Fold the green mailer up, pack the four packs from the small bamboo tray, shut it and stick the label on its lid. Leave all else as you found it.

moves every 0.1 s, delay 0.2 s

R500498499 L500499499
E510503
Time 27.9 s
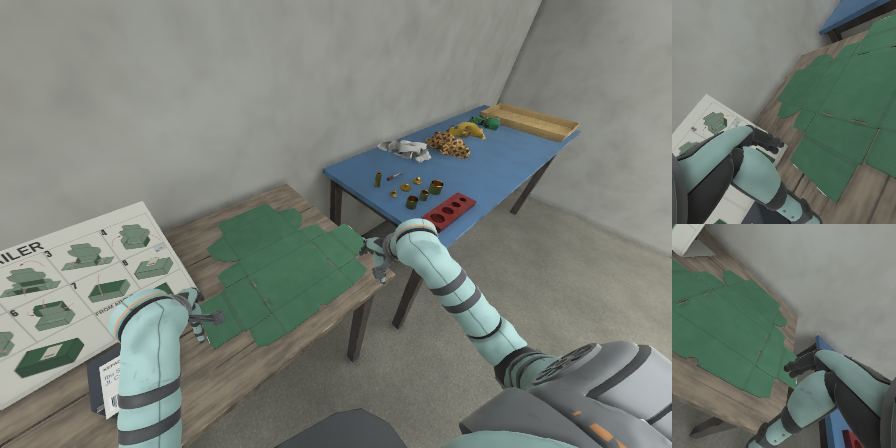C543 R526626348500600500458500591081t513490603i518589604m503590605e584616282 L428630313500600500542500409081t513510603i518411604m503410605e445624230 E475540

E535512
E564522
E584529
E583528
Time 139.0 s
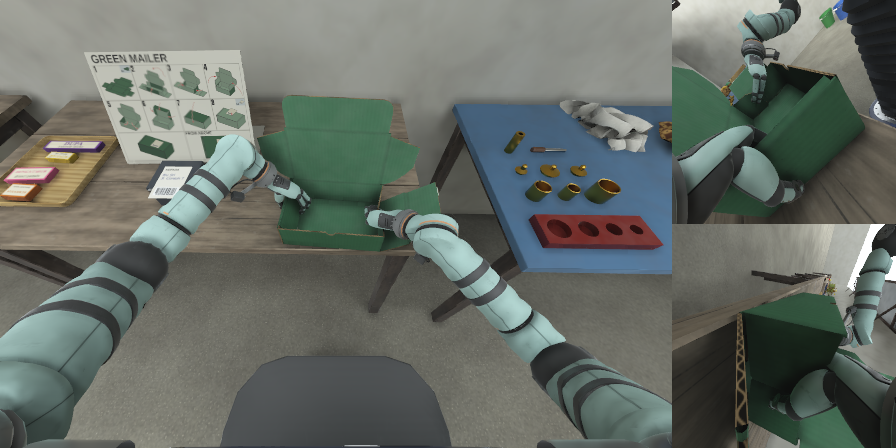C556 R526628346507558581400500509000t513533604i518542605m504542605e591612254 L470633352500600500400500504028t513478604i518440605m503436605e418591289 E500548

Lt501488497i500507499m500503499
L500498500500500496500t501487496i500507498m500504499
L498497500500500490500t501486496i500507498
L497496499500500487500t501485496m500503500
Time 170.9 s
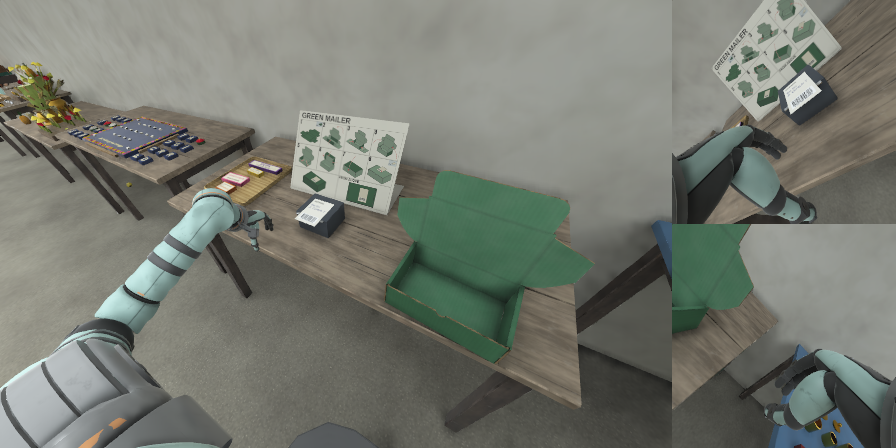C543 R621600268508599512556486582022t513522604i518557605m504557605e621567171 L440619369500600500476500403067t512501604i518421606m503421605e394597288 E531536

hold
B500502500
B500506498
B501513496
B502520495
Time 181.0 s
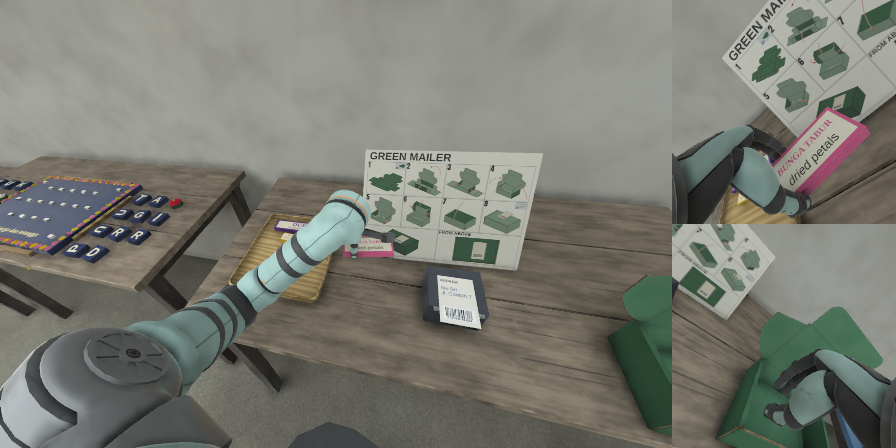C543 R621599267508599511556486582022t513522604i518557605m504557605e621566169 L503611350501600499496499400050t513493604i518430606m503430605e442607308 E531536

B495466434
L500498499t499488499i500506500 B494464428
B494463425
B494462424
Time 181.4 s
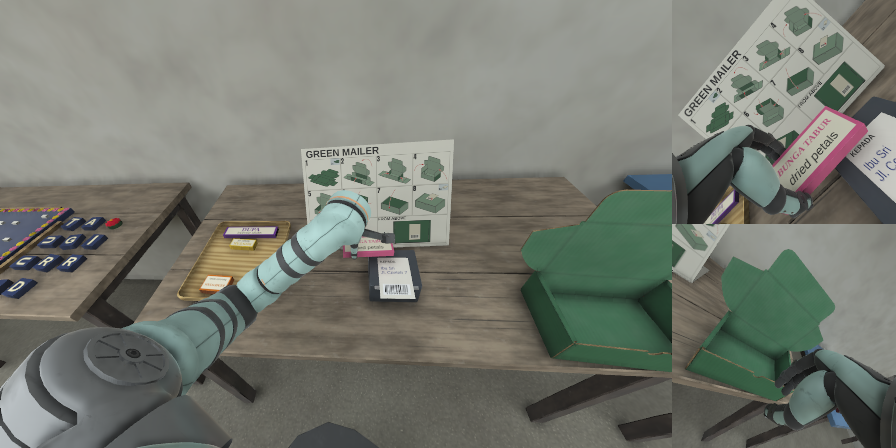C543 R621599267508599512556486582022t513522604i518557605m504557605e620566170 L502611350500600500496500400050t514493604i517430605m503430605e441607308 E531536

B494462424
B494463427
B495465431
B495468436
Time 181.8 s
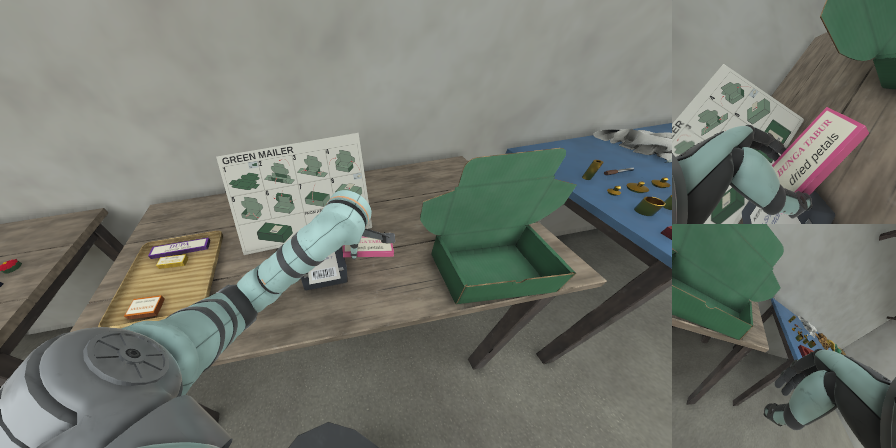C543 R620600267508599512556486582022t513522604i518557605m504557605e620566170 L502611350500600500496500400050t513493604i517430605m503430605e441607308 E531536

B496472444
B497476453
B498481462
B498486472
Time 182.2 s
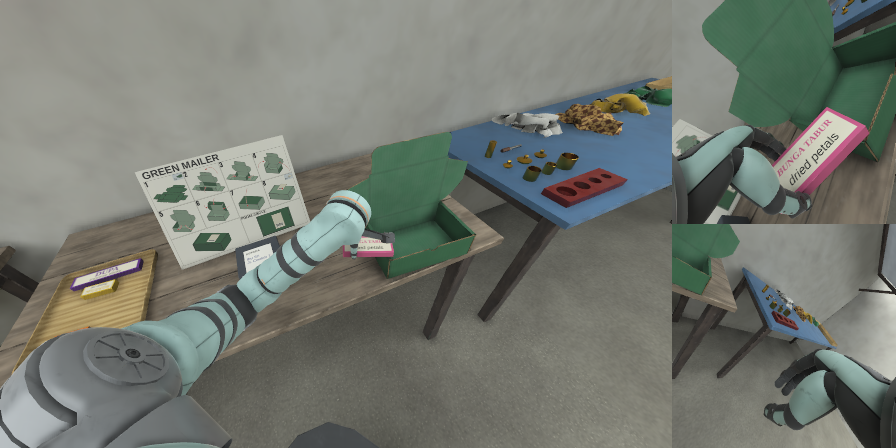C543 R620600268507599512556486582022t513522604i518557605m504557605e619566171 L502611350499600500496500400050t513493604i517430605m503430605e440607309 E531536

B499492484
hold
hold
hold
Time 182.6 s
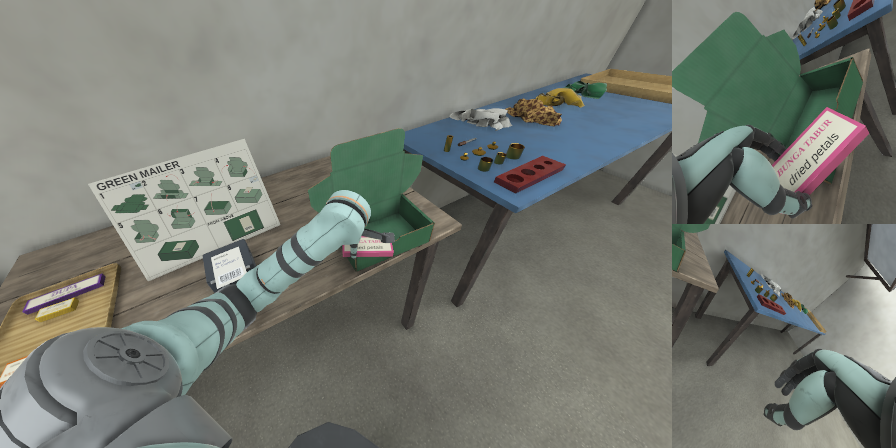C543 R620600268507599512556486582022t513522604i518557605m504557605e619567171 L502611350499600500496500400050t513493604i517430605m503430605e440607309 E531536

hold
hold
hold
hold
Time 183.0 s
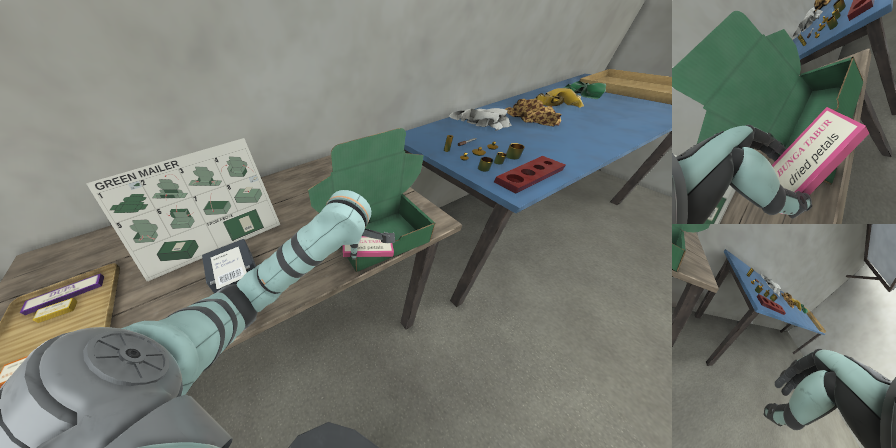C543 R621599268508599512556486582022t513522604i518557605m504557605e621566170 L502611350500600500496500400050t513493604i517430605m503430605e441607308 E531536

hold
L507499516500493500500
L516498531500486500500
L519498536500483499500
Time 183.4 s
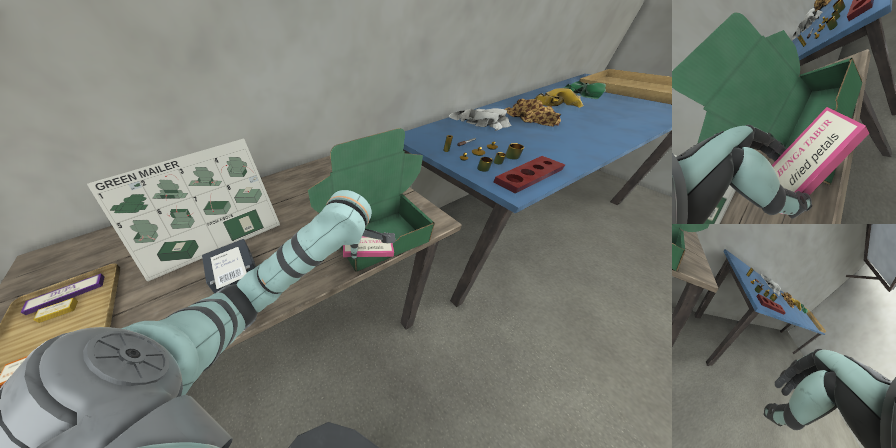C543 R621600268508599512556486582022t513522604i518557605m504557605e620566170 L502611350500600500496500400050t513493604i517430605m503430605e441607309 E531536

L519498536501483499500
L518499535501483500500e528477517
L516502533501484499500t499489500
L512512530501487499500
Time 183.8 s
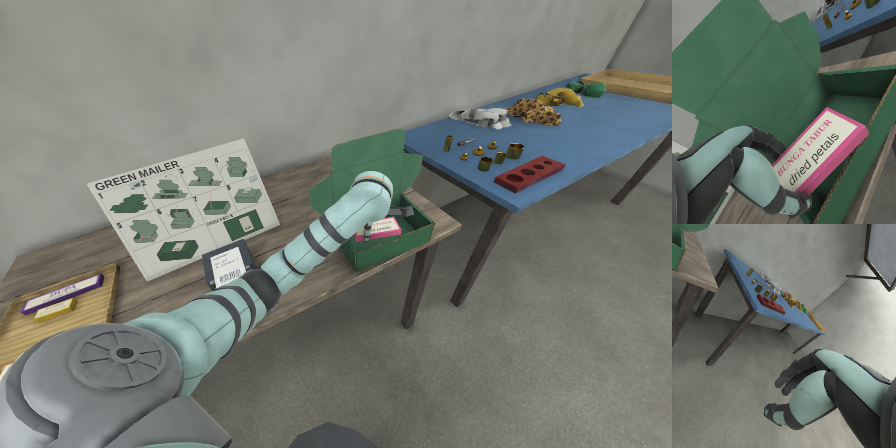C543 R621600268508599512556486582022t513522604i518557605m504557605e620566170 L510611365500600500520500402050t513493604i517430605m503430605e454601315 E531536

L508522525501491499500
L502529517501495499500
L498533510
L496531506
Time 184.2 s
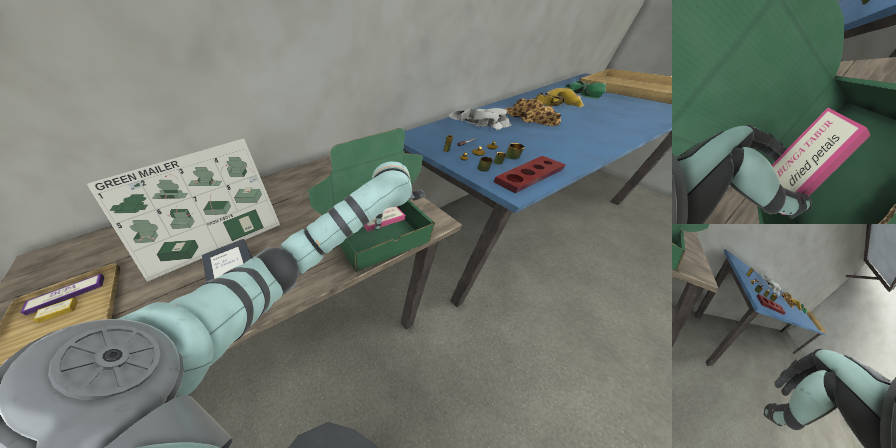C543 R621600268508599512556486582022t513522604i518557605m504557605e620566170 L516617379500600499539499408050t512493605i517430605m503430605e463593320 E531536

L497525503
L498520501
L498516500e499499501
L498513499
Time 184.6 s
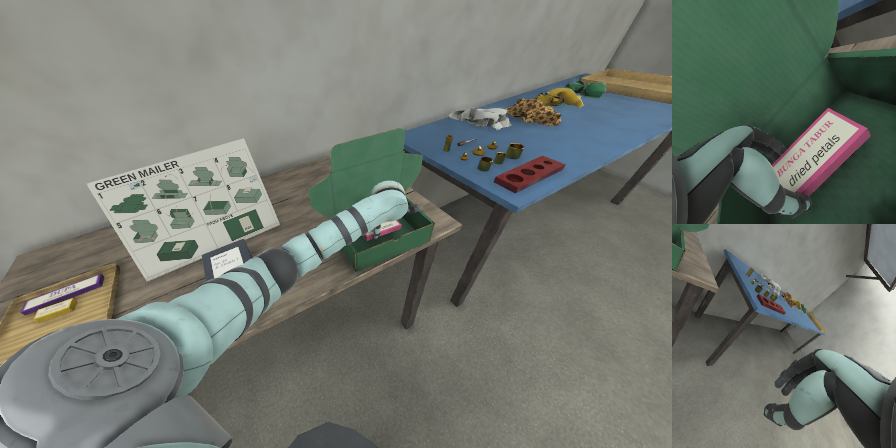C543 R621599267508599512556486582022t513522604i518557605m504557605e620566170 L516631382500600500540500408050t512493605i517430605m503430605e462594319 E531536

L499510499
L499506499
hold
hold
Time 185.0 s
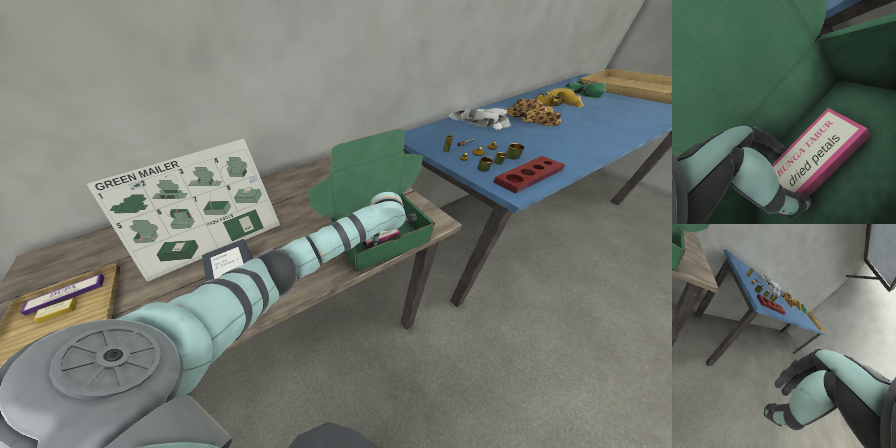C543 R621600268508599512556486582022t513522604i518557605m504557605e620566170 L516638382500600500540500408050t512493605i517430605m503430605e462594319 E531536

hold
Lt500494500i500503500m500502500
Lt500501500i500501500m500501500
Li500499500m500499500
Lt500501500i500498500m500498500
Lt500501500i500497500m500497500
Lt500502500i500497500m500497500
Lt500505500i500494500m500494500
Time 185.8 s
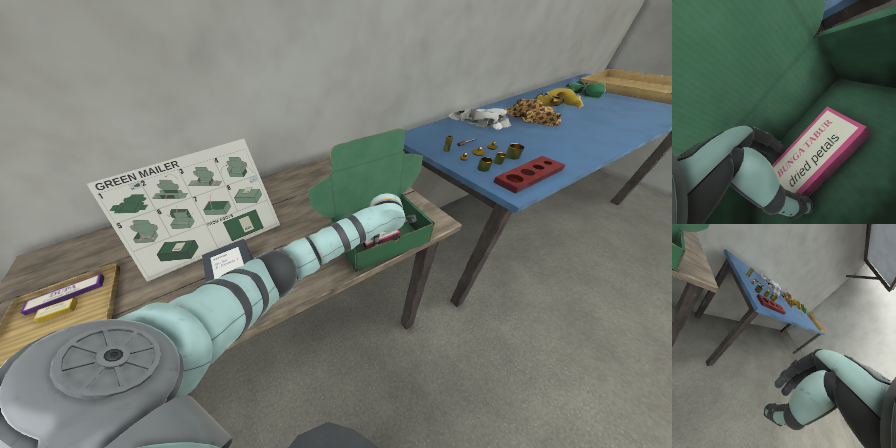C543 R621600268508599512556486582022t513522604i518557605m504557605e620566170 L516639382500600500540500408054t512495605i517429605m503428605e462595319 E531536

Lt501504500
hold
hold
L499495499
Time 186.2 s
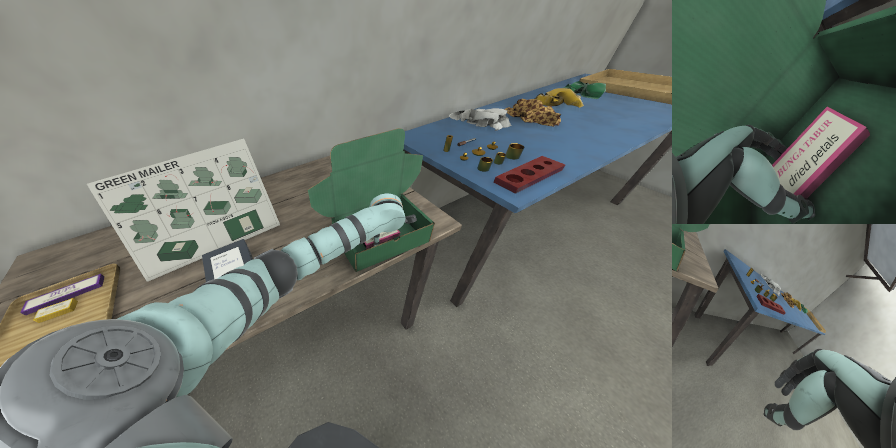C543 R621600268508599512556486582022t513522604i518557605m504557605e620566170 L516639382500600500540500408064t512499605i517423606m503423605e462595319 E531536

L499490499
L499485500
L499482500
L500477498
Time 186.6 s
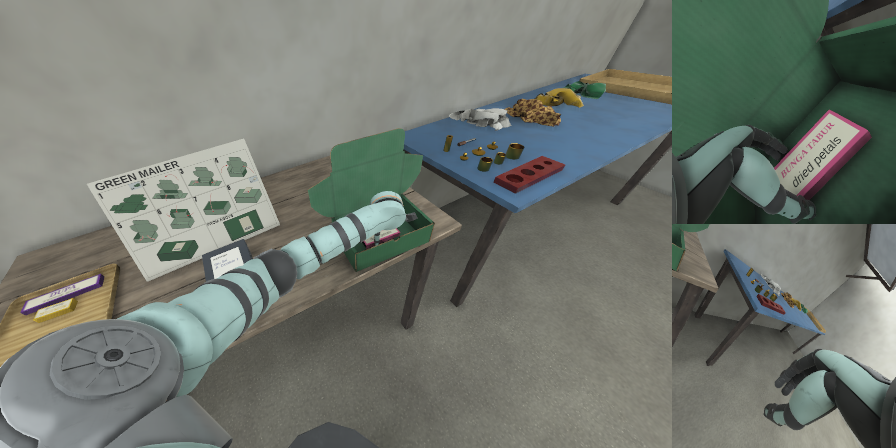C543 R621600268508599512556486582022t513522604i518557605m504557605e620566170 L516636382500600500540500408065t513499605i517422606m503422605e461594319 E531536

L500471496
L500465494
L500458490e505495502
L495459483500503501500e499501500
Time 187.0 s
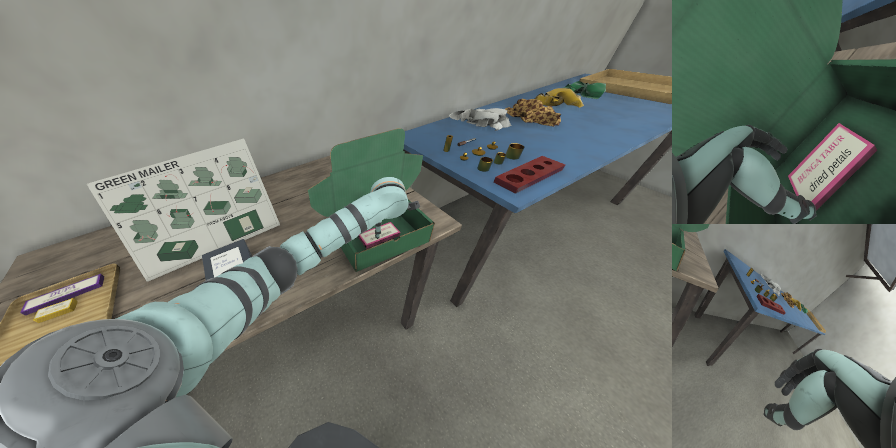C543 R621600268508599512556486582022t513522604i518557605m504557605e620566170 L516625381500600500540500408065t513499605i517422606m503422605e462593320 E531536

L486466476500509501500
L478475470500514500500
L472481466500517500500
L469485463499517501500e474522483
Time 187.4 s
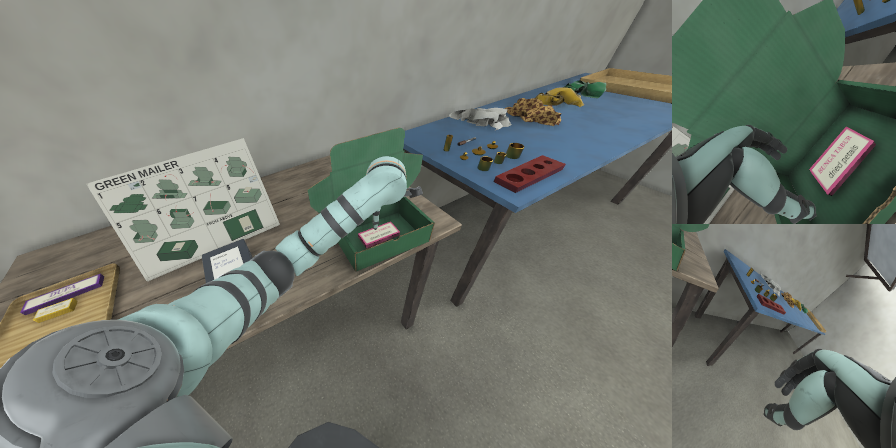C543 R620600267508599512556486582022t513522604i518557605m504557605e620566170 L513610374500600500534500406065t513499605i517422606m503422605e460595319 E531536

L469486462499517501500
L476490471499514501500
L489496487
L497499497
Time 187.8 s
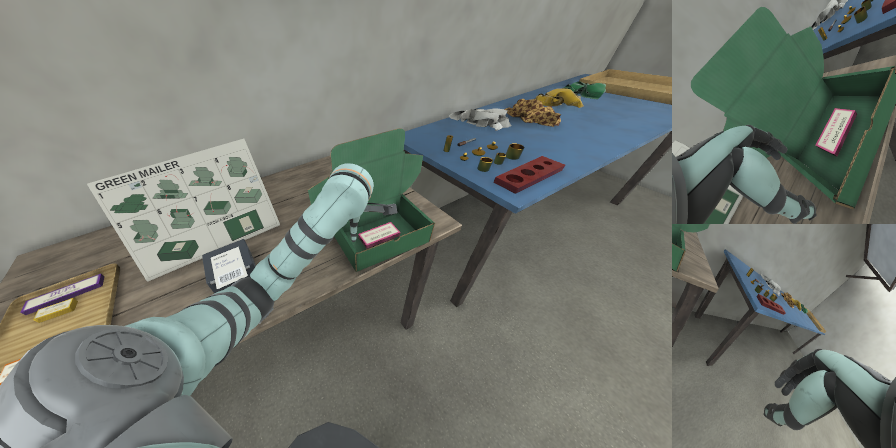C543 R621600268508599512556486582022t513522604i518557605m504557605e620566170 L500603357501600501506501400065t513499605i517422606m503422605e449605312 E531536

hold
L499499500500500500500
hold
hold
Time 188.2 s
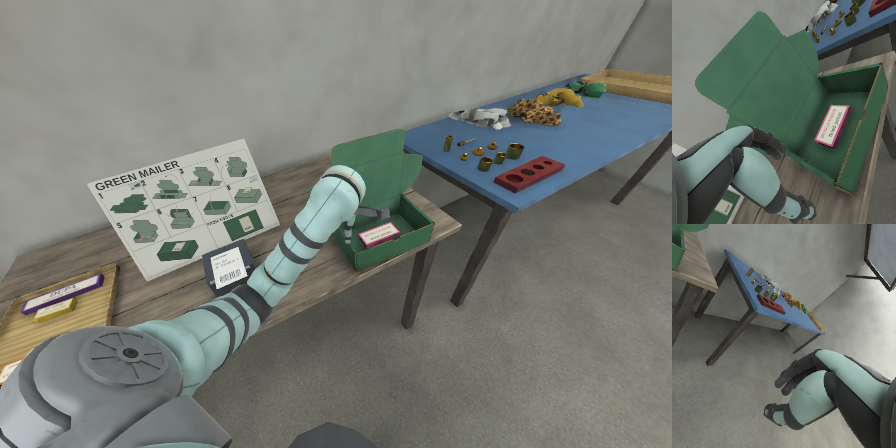C543 R621600268508599512556486582022t513522604i518557605m504557605e620567170 L499603356500600500503500400065t513499605i517422606m503422605e448608309 E531536

hold
hold
hold
L500498498
hold
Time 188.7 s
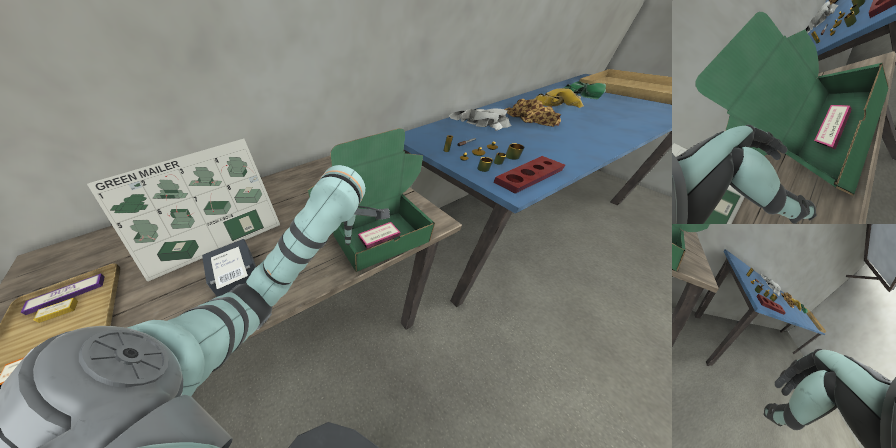C543 R621600268508599512556486582022t513522604i518557605m504557605e620566170 L499603356500600500503500400065t513499605i517422606m503422605e448607309 E531536

hold
hold
L499499499 B500501503
B500506510
B500512521
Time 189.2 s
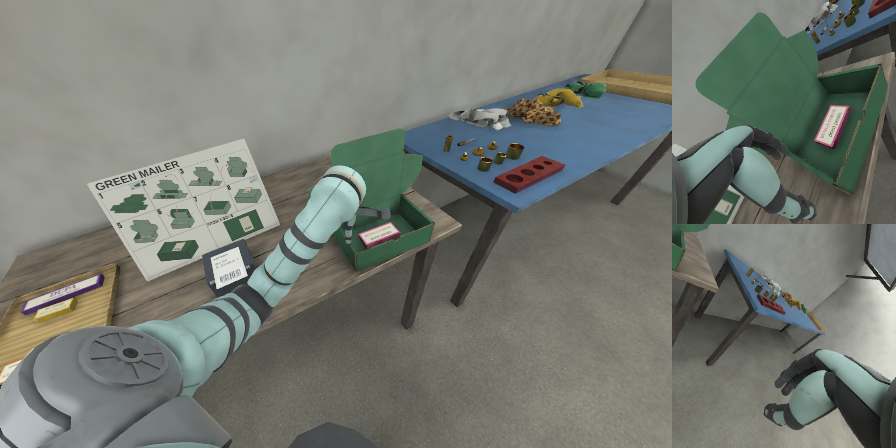C543 R621600268508599512556486582022t513522604i518557605m504557605e620566170 L499602356500600500503500400065t513499605i517422606m503422605e448608309 E531536

B499518532
B499524543
B499530552
B498534560
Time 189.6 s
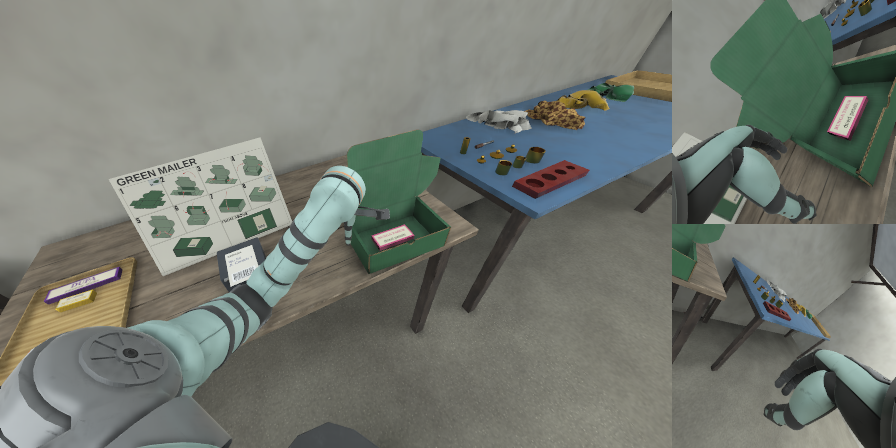C543 R620600268507599512556486582022t513522604i518557605m504557605e619567171 L498602356500600500503500400065t513499605i517422606m503422605e446608310 E531536

B497537566
B497540571
B497542575
B497542576
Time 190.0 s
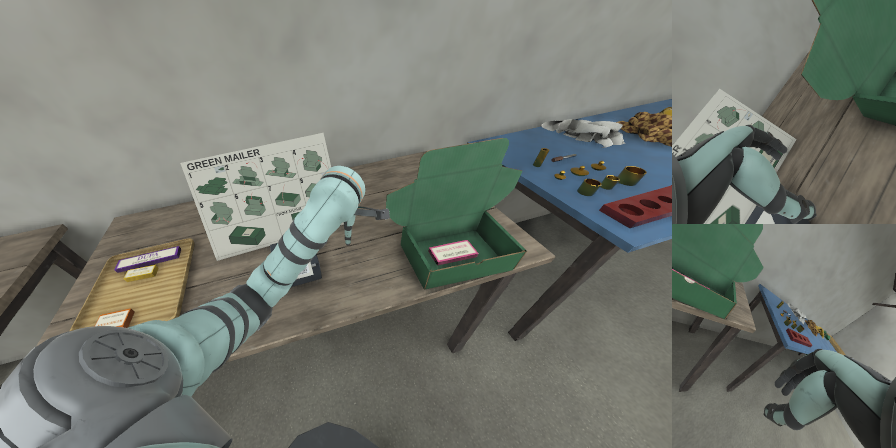C543 R620600268508599512556486582022t513522604i518557605m504557605e620566170 L498603355500600500503500400065t513499605i517422606m503422605e447608309 E531536

B497542576
B497542575
B497540571
B497537565
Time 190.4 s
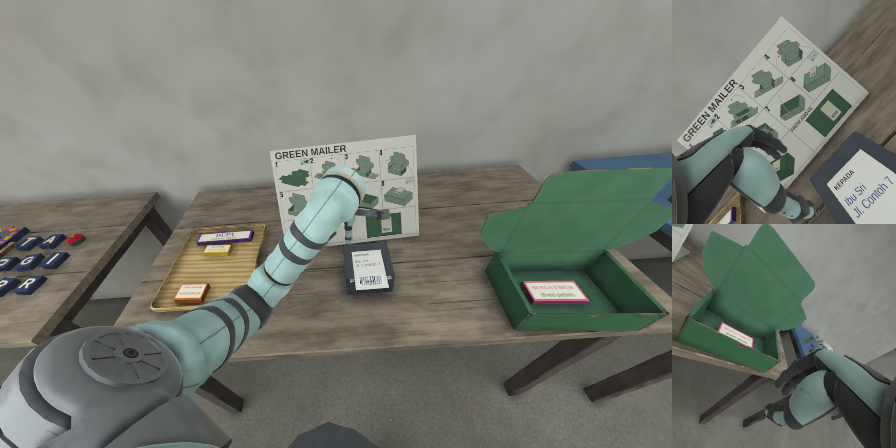C543 R621600267508599512556486582022t513522604i518557605m504557605e620566170 L499603355500600500503500400065t513499605i517422606m503422605e448608308 E531536

B498533559
B498528550
B499523541
B500517531
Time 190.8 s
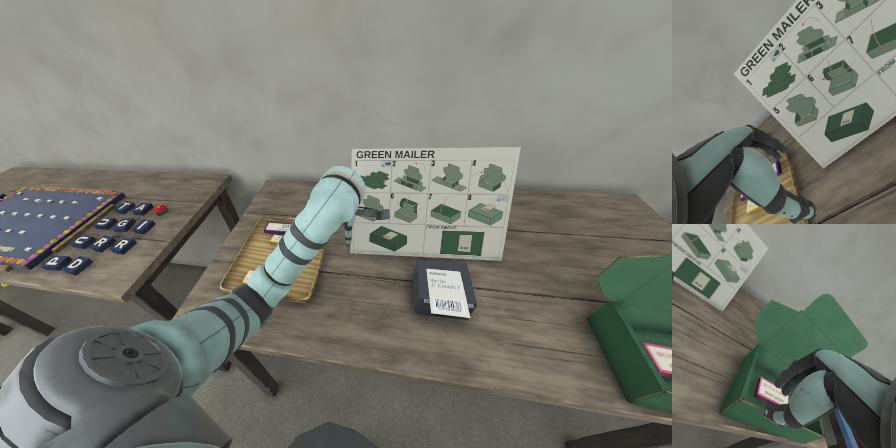C543 R621599267508599511556486582022t513522604i518557605m504557605e621566170 L499603355500600500503500400065t513499605i517422606m503422605e449608308 E531536

B500511520
B499505509
hold
hold
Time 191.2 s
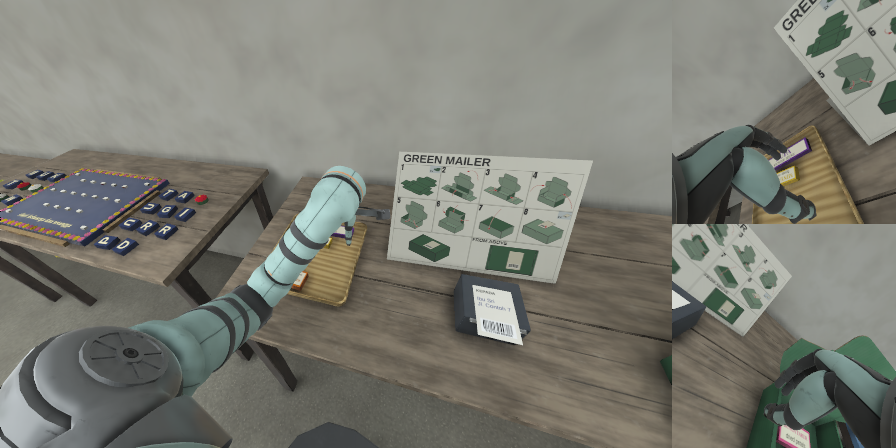C543 R621599267508599511556486582022t513522604i518557605m504557605e621566170 L499603355500600500503500400065t513499605i517422606m503422605e449608308 E531536

hold
hold
hold
hold
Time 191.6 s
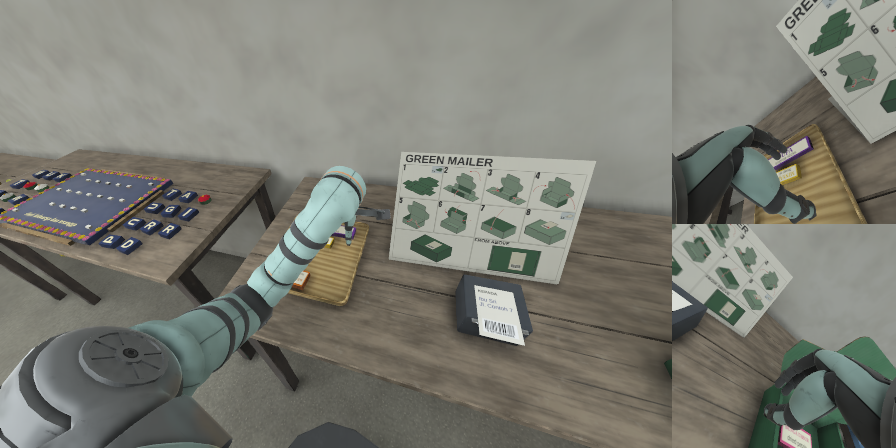C543 R621600268508599512556486582022t513522604i518557605m504557605e620567171 L499602356500600500503500400065t513499605i517422606m503422605e448608309 E531536

hold
hold
L492507517500504500500t500497500i500504500m500505500
L484515536499509500500t500491500i500509500
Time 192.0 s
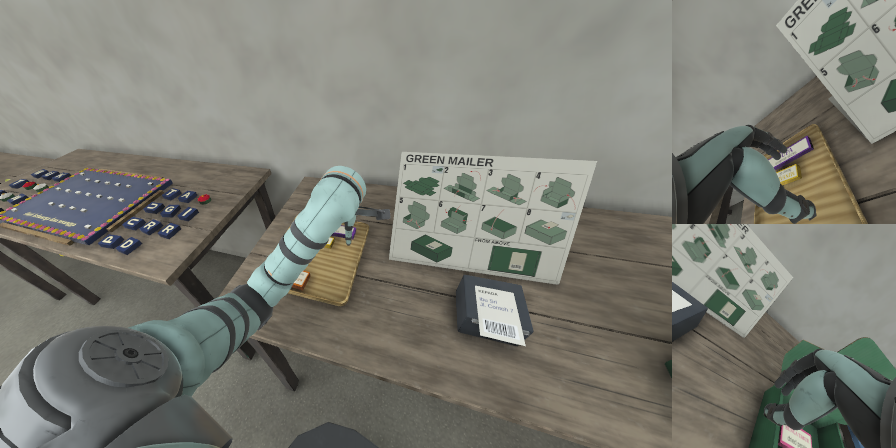C543 R621600268508599512556486582022t513522604i518557605m504557605e620566170 L499603355500600500503500400065t513499605i517422606m503422605e448608309 E531536

L479516544500511499500t500491500i500504500m500505500
L479516544501511499500t500496500i500504500m500505500
L480516544501511499500t500497500i500503500m500505500
L481517543501511499500t500492500i500507500m500503500
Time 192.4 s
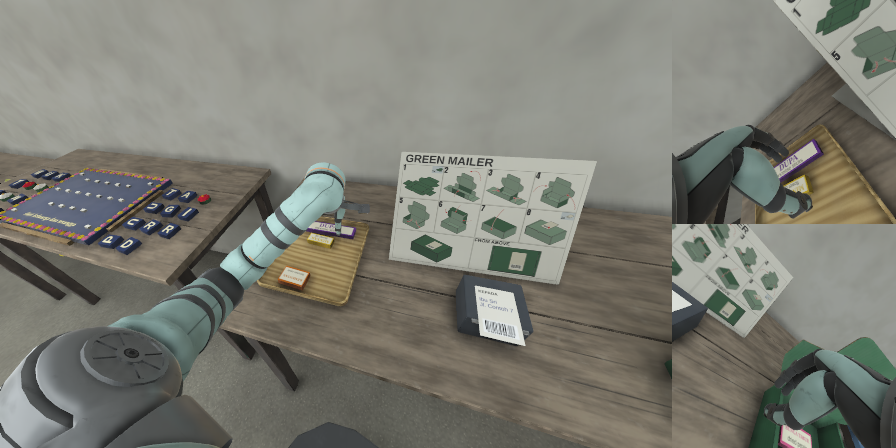C543 R621600268508599512556486582022t513522604i518557605m504557605e620566170 L493609370500600499490499400052t513492605i517428606m503427605e434600314 E531536

L481517543501511500500t500500499i500501500m500502500
L481515540501510500500t500492499i500506499m500504499
L488508524501506499500t500502500i500499500m500501500
L495502508
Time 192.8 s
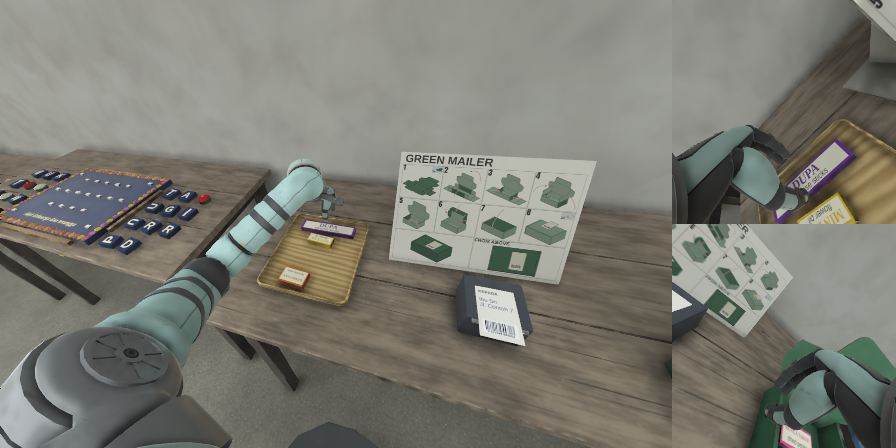C543 R621600268508599512556486582022t513522604i518557605m504557605e620566170 L485618390499600499474499403044t513488604i517433606m503431605e428595317 E531536

hold
hold
L500513499
L500527500
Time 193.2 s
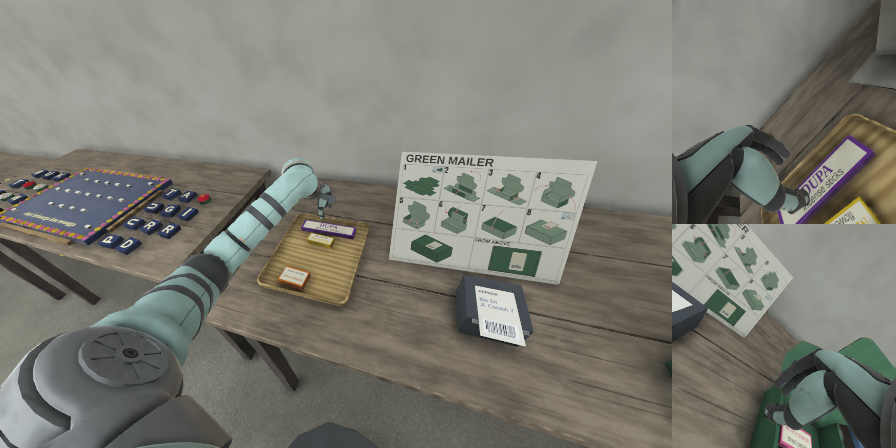C543 R621600268508599512556486582022t513522604i518557605m504557605e620566170 L483619394500600500471500404044t513489605i517432606m503432605e428593318 E531536

L499528501
L499523500
L499517499
L499514499
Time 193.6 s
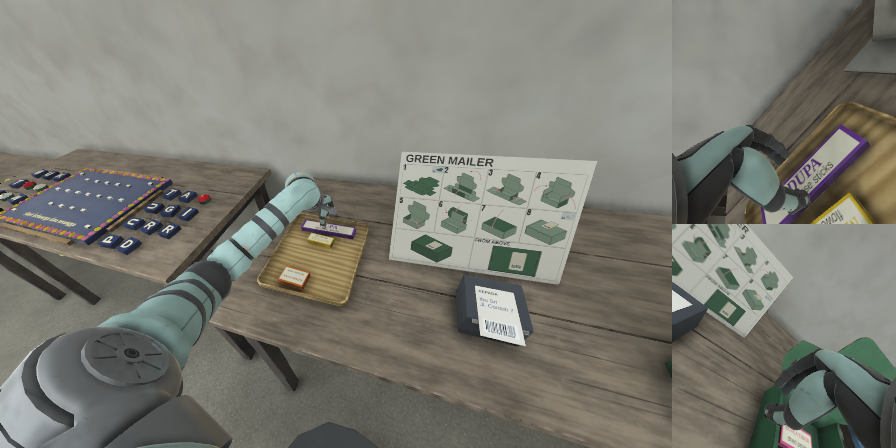C543 R621600268508599512556486582022t513522604i518557605m504557605e620566170 L483630394500600500471500404045t513489605i517432606m503432605e429596316 E531536

L500512499
L500510499
L499505499
hold
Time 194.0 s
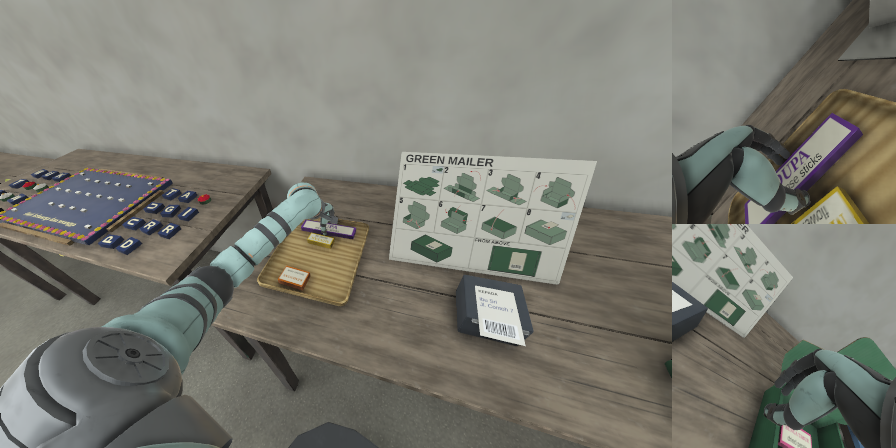C543 R621600268508599512556486582022t513522604i518557605m504557605e620566170 L483636394500600500471500404045t513489605i517432606m503432605e429599314 E531536

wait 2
Lt500495500i500505500m500505500
hold
Lt500495500i500505500m500505500
Lt500501500i500506500m500505500
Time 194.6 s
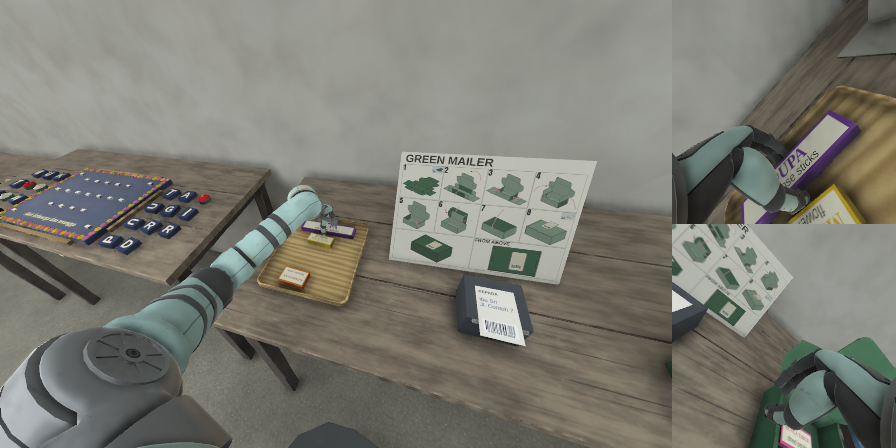C543 R621600268508599512556486582022t513522604i518557605m504557605e620566170 L483638394500600500471500404043t513489605i517433606m503433605e429599314 E531536

Lt500497500i500502500m500501500
Lt500492499i500504499m500501499
Lt501486497i500505498m500501499
Lt501487498m500502499
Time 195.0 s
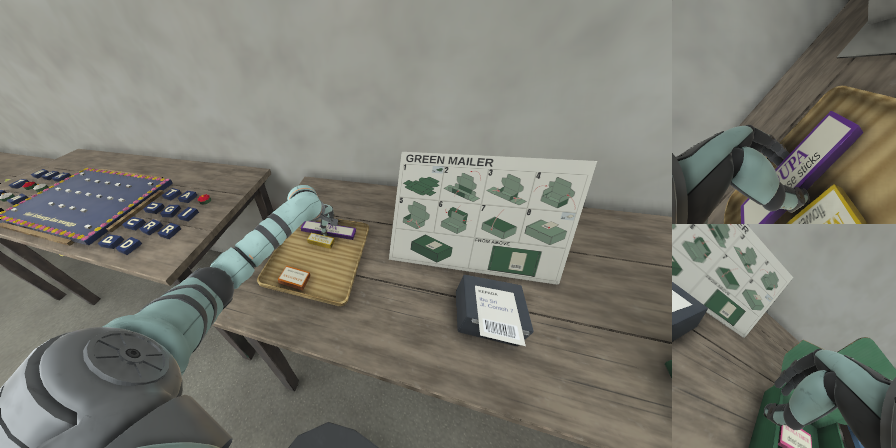C543 R621600268508599512556486582022t513522604i518557605m504557605e620566170 L483638394500600500471500404038t513488605i517438606m503437605e429599314 E531536

L500496499t501488498i500508499m500505499
L500490499
L499485499
L499483500
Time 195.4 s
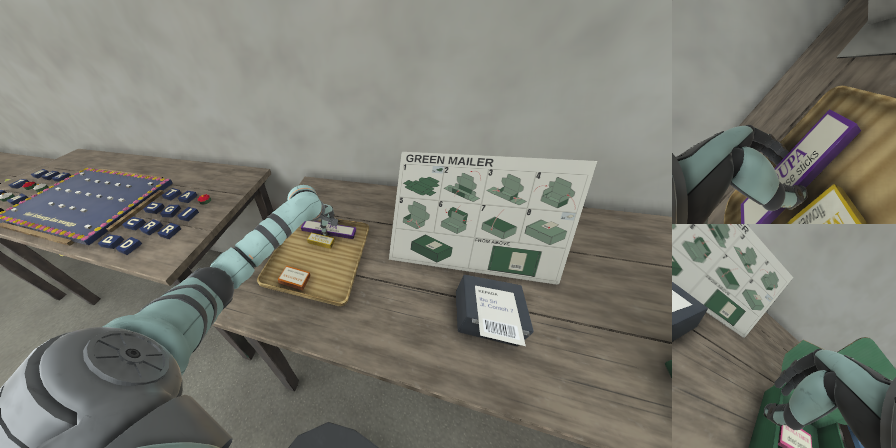C543 R621600268508599512556486582022t513522604i518557605m504557605e620566170 L483638394500600500471500404035t513484604i517437605m503436605e429599314 E531536

L500480499
L500475498
L500471492500499500500
L500467483500497500500
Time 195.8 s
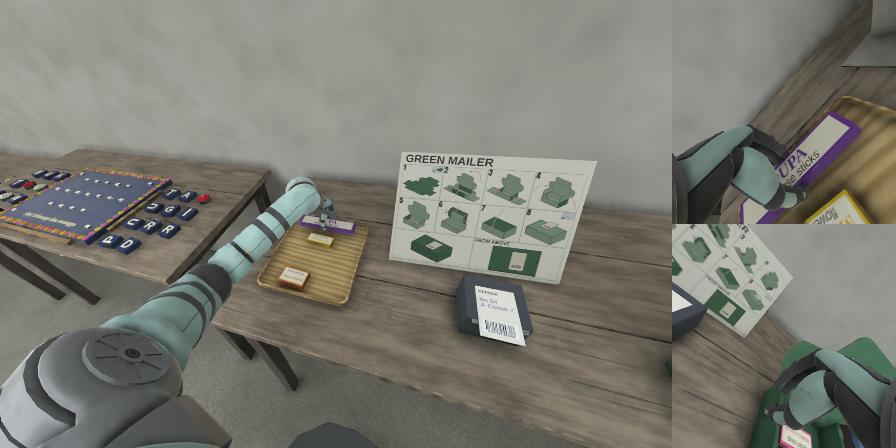C543 R621600268508599512556486582022t513522604i518557605m504557605e620566170 L483631394500600500471500404035t513485604i518437606m503437605e429597315 E531536

L501471472500495500500
L502479461500492500500
L502485456499491500500
L502488455499491500500
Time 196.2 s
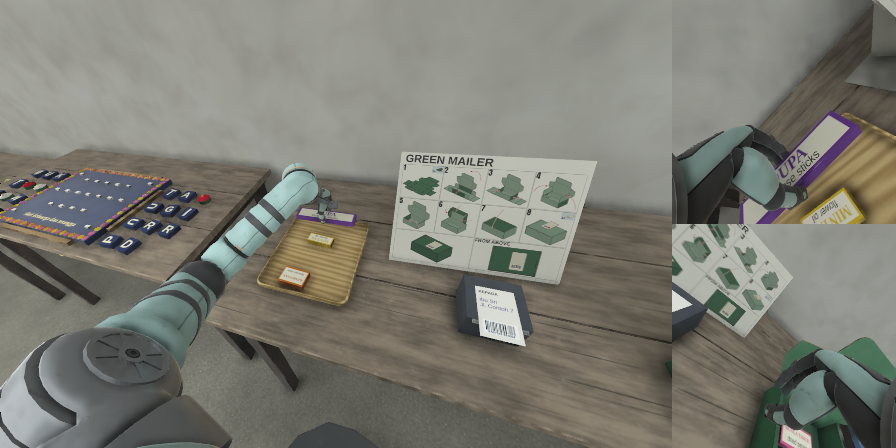C543 R621600268508599512556486582022t513522604i518557605m504557605e620566170 L483618387500600500475500403035t513485604i518437606m503437605e425596315 E531536

L502489455499490500500
L503489454499490500500
L502491465499493500500
L500495483
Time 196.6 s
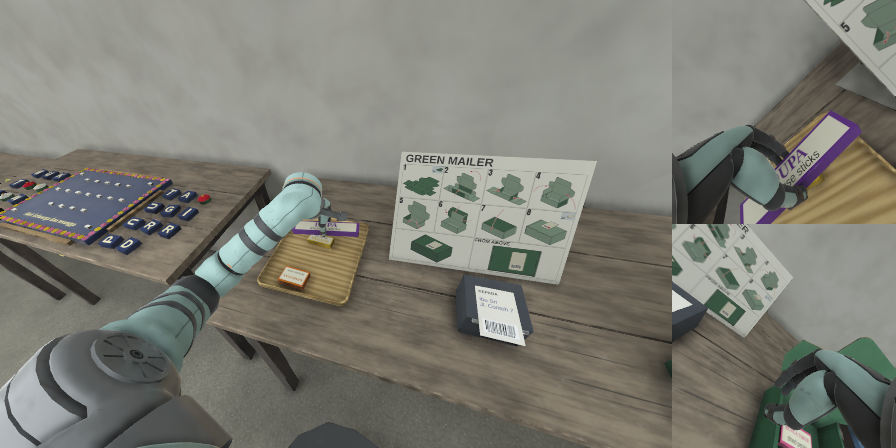C543 R621600268508599512556486582022t513522604i518557605m504557605e620566170 L484613368500600501489501401035t513485604i518437606m503437605e423601310 E531536

L499498496499499501500
hold
hold
B500499497
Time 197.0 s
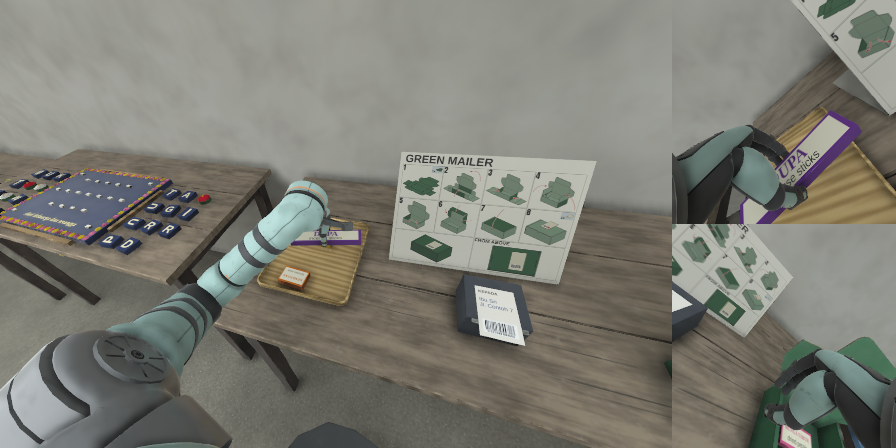C543 R621600268508599512556486582022t513522604i518557605m504557605e620567171 L484610359500600500496500400035t513485604i518437606m503437605e424603308 E531536

B500494490
B500487479
B499481467
B499475457
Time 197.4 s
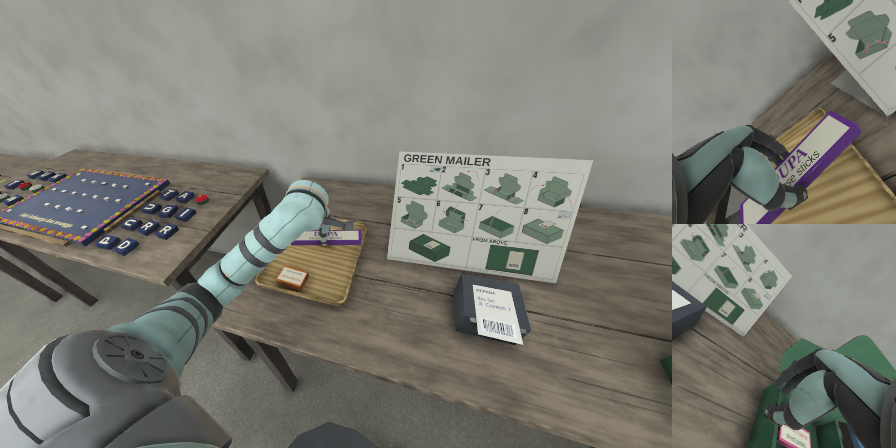C543 R621599267508599512556486582022t513522604i518557605m504557605e621566170 L485611358500600500496500400035t513485604i518437606m503437605e425603308 E531536

L503497497501500500500 B499470448
B498465440
L500498498 B498462434
B498459429
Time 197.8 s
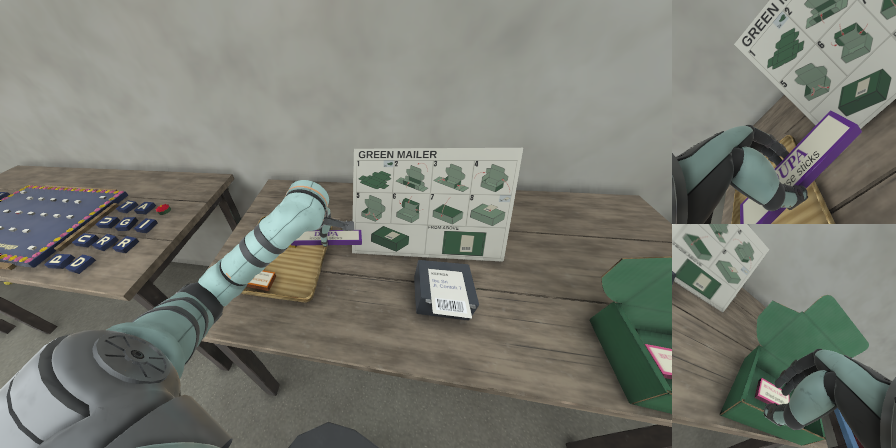C543 R621599267508599512556486582022t513522604i518557605m504557605e621566170 L485611358500600500496500400035t513485604i518437606m503437605e425603308 E531536

B497457426
B497456424
B497456424
B497457426
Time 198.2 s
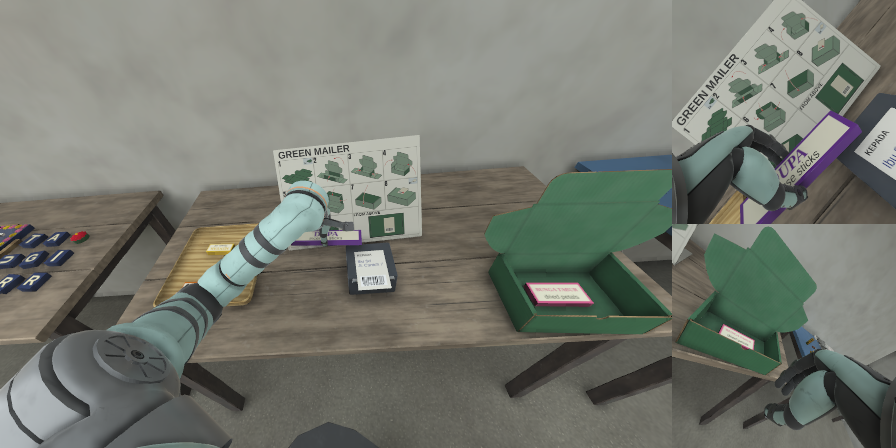C543 R621599267508599512556486582022t513522604i518557605m504557605e620566170 L485611358500600500496500400035t513485604i518437606m503437605e424603307 E531536

B497460430
B498463435
B498466442
B499471451
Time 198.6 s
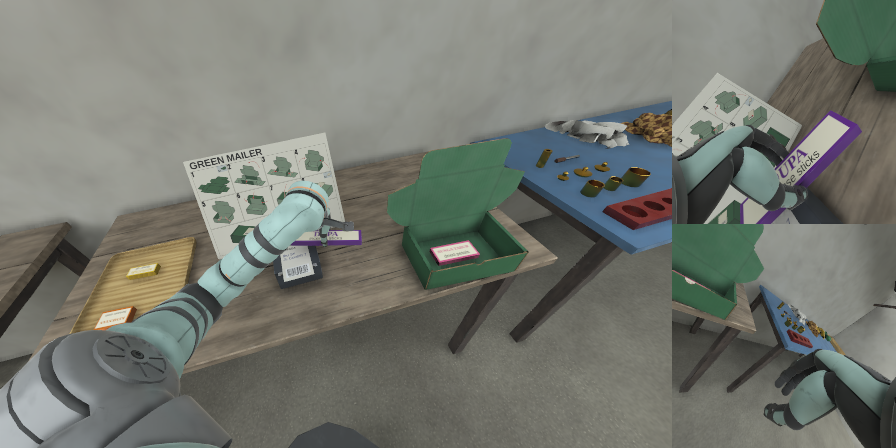C543 R620600268507599512556486582022t513522604i518557605m504557605e619566170 L484611358500600500496500400035t513485604i518437606m503437605e423603308 E531536

B499477460
B499483470
B500489480
B500495492
